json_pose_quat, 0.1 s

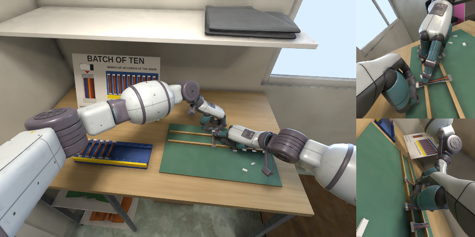R 658 -238 18, 45 -2 -89, 55 80 26, 0, tips 44 96 117, 41 136 150, 8 49 80. L 728 -167 7, -12 -8 -99, -13 99 -7, 0, tips 22 -50 132, 28 -65 135, 9 -55 80. Base. Head 0 46. Camera 200 0 630, 70 0 -71, 0 -100 0
{"right": {"position": [0.658, -0.238, 0.018], "rotation": [0.224, 0.313, 0.921, 0.067], "gripper": 0.000, "thumb": [0.044, 0.096, 0.117], "index": [0.041, 0.136, 0.150], "middle": [0.008, 0.049, 0.080]}, "left": {"position": [0.728, -0.167, 0.007], "rotation": [0.065, 0.063, -0.995, 0.037], "gripper": 0.000, "thumb": [0.022, -0.050, 0.132], "index": [0.028, -0.065, 0.135], "middle": [0.009, -0.055, 0.080]}, "base": [0.000, 0.000, 0.000], "head": [-0.001, 0.798]}

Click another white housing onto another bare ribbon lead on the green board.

{"right": {"position": [0.661, -0.243, 0.000], "rotation": [0.216, 0.312, 0.925, 0.023], "thumb": [0.045, 0.096, 0.118], "index": [0.044, 0.119, 0.154]}, "left": {"position": [0.724, -0.169, 0.003], "rotation": [0.065, 0.061, -0.995, 0.037], "thumb": [0.025, -0.055, 0.130], "index": [0.029, -0.059, 0.132], "middle": [0.009, -0.056, 0.078]}}
